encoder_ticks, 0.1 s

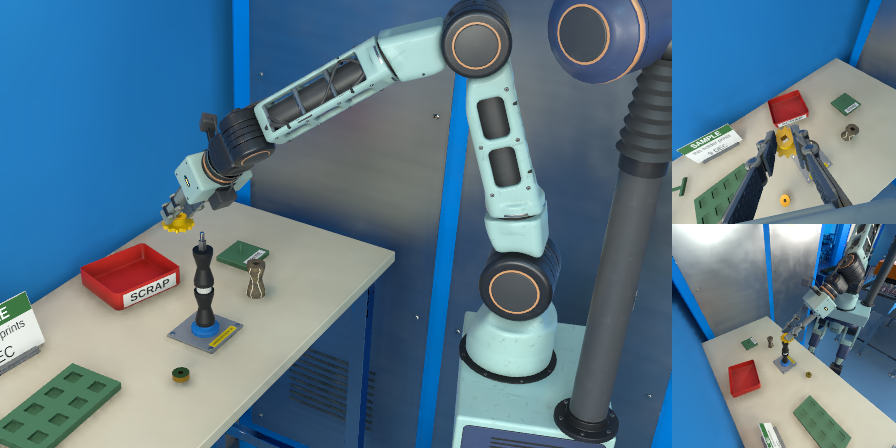R joints 10 11 12 114 -60 34 -93, 589 -118 1116, 53 -44 -72, -65 -76 -2, 27. Torso joints 370. Base. Camera 133 1187 1865, 13 -86 -49, -99 -17 4
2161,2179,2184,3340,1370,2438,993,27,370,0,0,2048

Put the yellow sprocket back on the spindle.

2182,2142,2174,3380,1387,2426,974,21,370,0,0,2048
